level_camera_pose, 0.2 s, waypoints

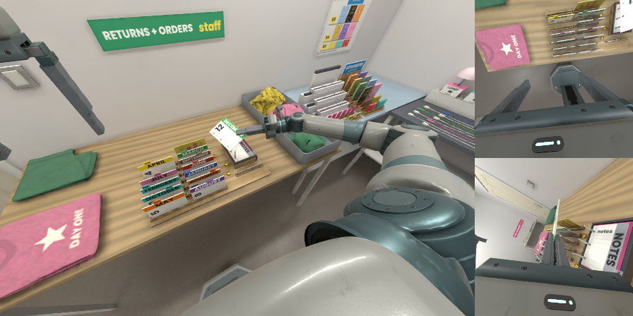R 8 462 559, -98 21 -2, 19 91 37, 3. L -325 184 210, 0 100 0, 89 0 46, 128. Base. Camera 1464, 0 75 66, 100 0 0
R502616390402521498519591537003 L419546302500600500589500546128 B500500500

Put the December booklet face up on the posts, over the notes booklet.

R508621393402517508519596519000
